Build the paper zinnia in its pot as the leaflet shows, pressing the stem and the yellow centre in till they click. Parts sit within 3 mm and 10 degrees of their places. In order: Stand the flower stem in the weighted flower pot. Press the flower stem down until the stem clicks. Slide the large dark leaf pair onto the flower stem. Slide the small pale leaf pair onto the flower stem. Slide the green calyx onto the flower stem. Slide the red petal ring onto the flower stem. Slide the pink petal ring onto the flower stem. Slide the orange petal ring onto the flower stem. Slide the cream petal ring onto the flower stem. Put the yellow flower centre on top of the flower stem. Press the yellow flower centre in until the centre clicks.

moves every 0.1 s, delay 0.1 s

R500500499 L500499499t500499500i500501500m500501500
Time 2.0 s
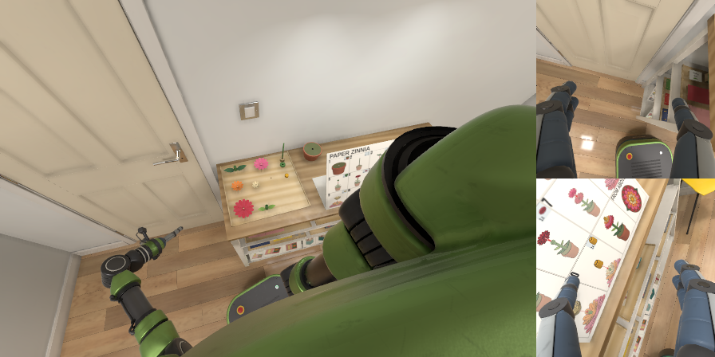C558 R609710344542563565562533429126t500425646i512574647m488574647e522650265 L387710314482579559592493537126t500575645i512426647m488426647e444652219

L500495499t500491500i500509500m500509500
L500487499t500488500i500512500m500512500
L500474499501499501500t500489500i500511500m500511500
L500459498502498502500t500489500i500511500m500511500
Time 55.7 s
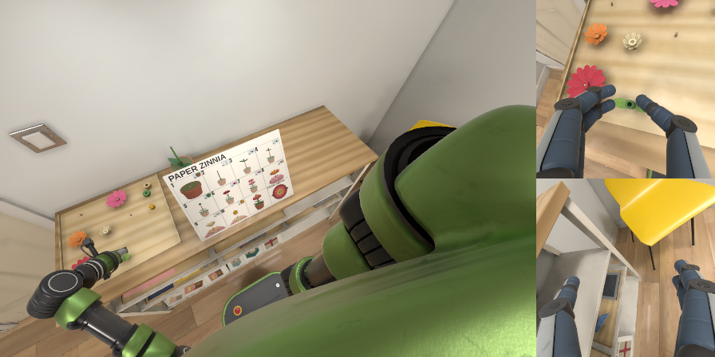C559 R610717341542563565562533429126t500425646i512574647m488574647e523656261 L365682284448579533577527557027t500523646i512478647m488479647e451658212

L501521500
L501523500
L501520499
L501515499
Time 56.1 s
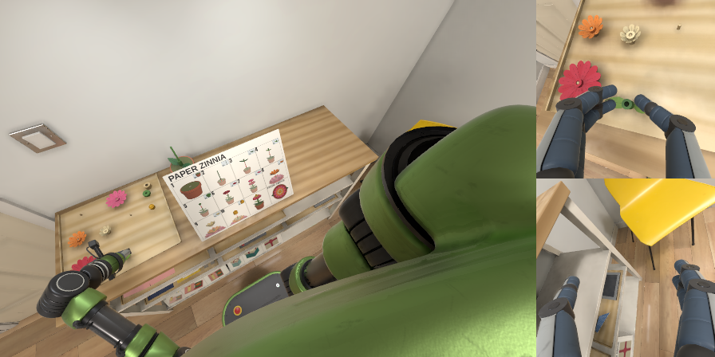C559 R610717341542563565562533429126t500425646i512574647m488574647e523656261 L365688284448579533577527557024t500521646i512480647m488479647e452658211

hold
hold
hold
hold
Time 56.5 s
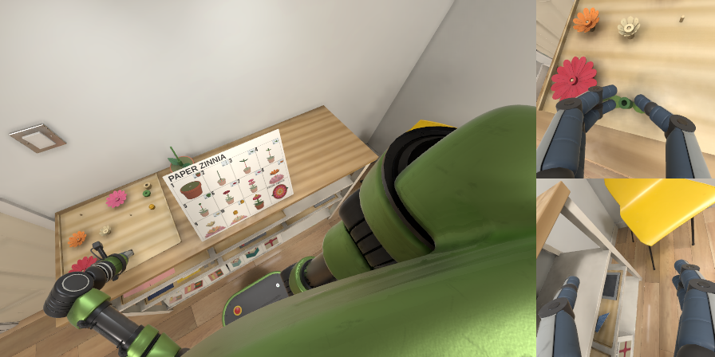C559 R610717341542563565562533429126t500425646i512574647m488574647e523656261 L365691284448579533577527557024t500521646i512480647m488479647e453658211

hold
Lt500494500i500505500m500507500
hold
Lt500494500i500506500m500507500
Lt500494500i500506500m500507499
Lt500494500i500506500m500507500
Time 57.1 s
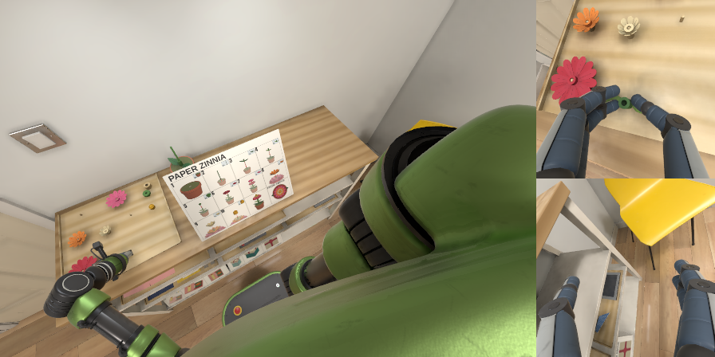C559 R610717341542563565562533429126t500425646i512574647m488574647e523656261 L365691284448579533577527557013t500515646i512484647m488485647e453658211

Lt500499499i500506499m500502499
Lt500500499i500506500
Li500505500
L500500499i500505500
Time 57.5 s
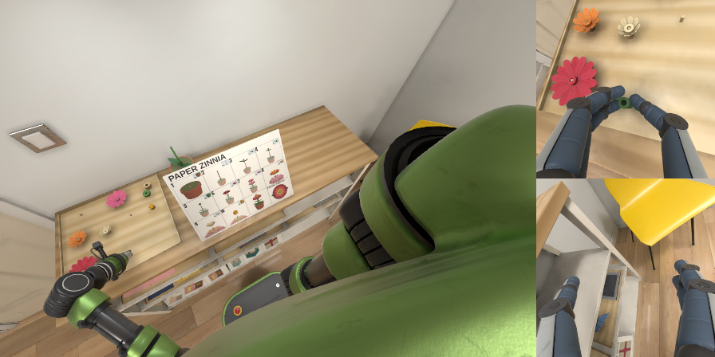C559 R610717341542563565562533429126t500425646i512574647m488574647e523656261 L365691284448579533577527557008t500514646i512491647m488487647e453658211

Lt500498499i500499499m500503499
hold
hold
hold
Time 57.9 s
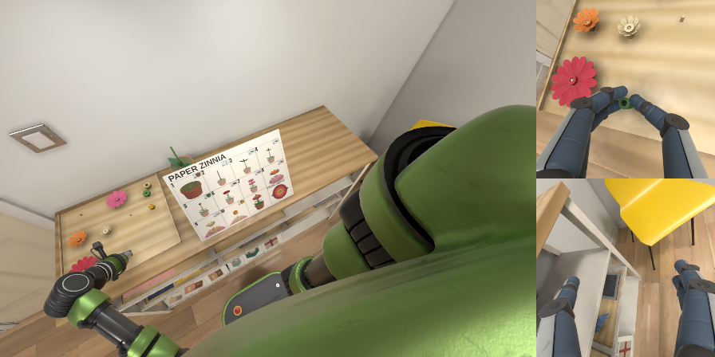C559 R610717341542563565562533429126t500425646i512574647m488574647e523656261 L365691284448579533577527557006t500514645i512493646m488487647e453658211

hold
L501495499
L501491500
L501485501
L502480504500501500500
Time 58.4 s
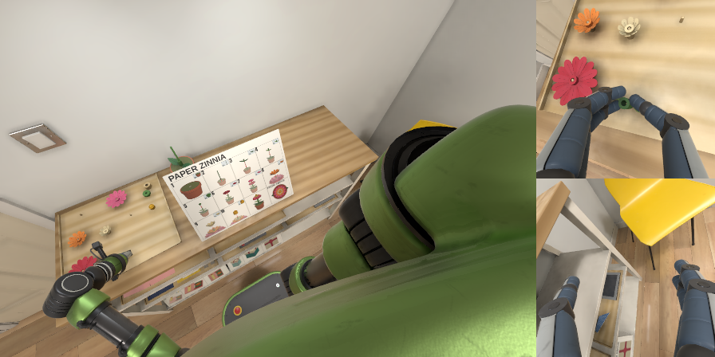C559 R610717341542563565562533429126t500425646i512574647m488574647e523656261 L365691284448579533577527557007t500514645i512492646m488487647e453658211

L504470511500504500500
L506460519500506500500
L508454530500509500500
L510452540500510500500
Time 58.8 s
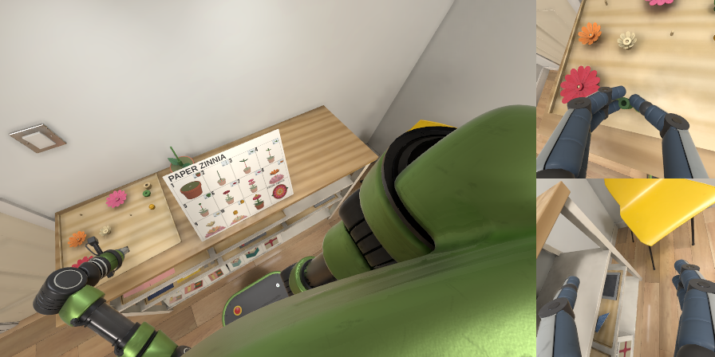C559 R610717341542563565562533429126t500425646i512574647m488574647e523656261 L366682286449579535579527555007t500513645i512492646m488487647e450658212

L513457550500512500500
L514463557500513500500
L514468562500513500500
L514471564500513500500
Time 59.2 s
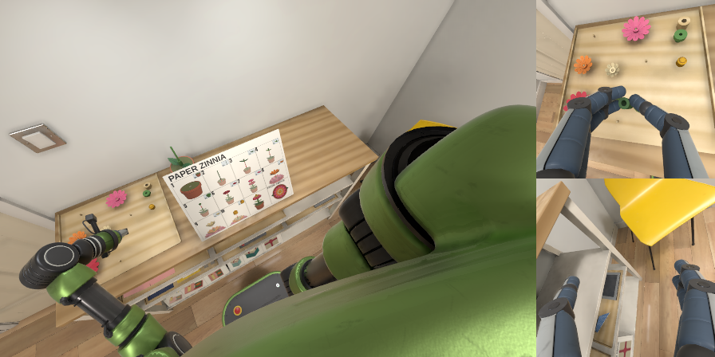C559 R610717341542563565562533429126t500425646i512574647m488574647e523656261 L369669300453579540585527546007t500513645i512492646m488487647e440658220

L515473565500513500500
L515474566500514500500
L515474566500514500500
L515474565500514500500
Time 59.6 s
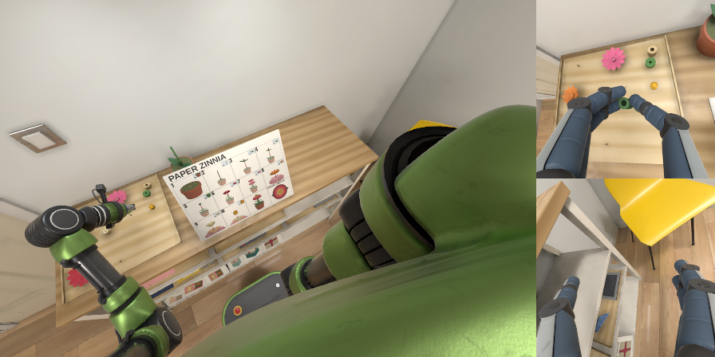C559 R610717341542563565562533428126t500425646i512574647m488574647e523656261 L374661321459579546590527534007t500513645i512492646m488487647e430655233

L515474565500514500500
L516474565500514500500
L518475564501514500500
L520477562501514499500
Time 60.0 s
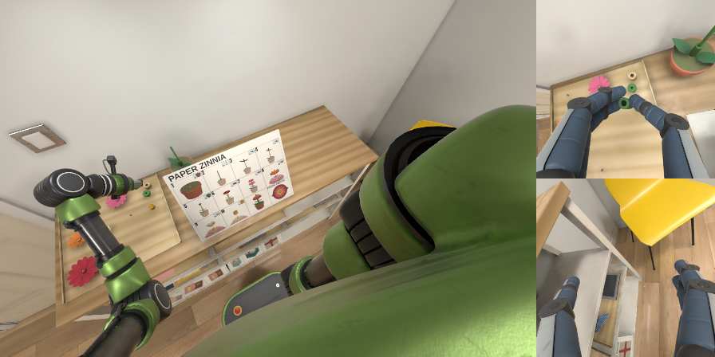C559 R610717340542563565562533428126t500425646i512574647m488574647e523656261 L379653341466579551594528520007t500513645i512492646m488487647e422649248

L524480560501515499500
L527482558500516500500
L532485555500516500500
L536488551500517500500
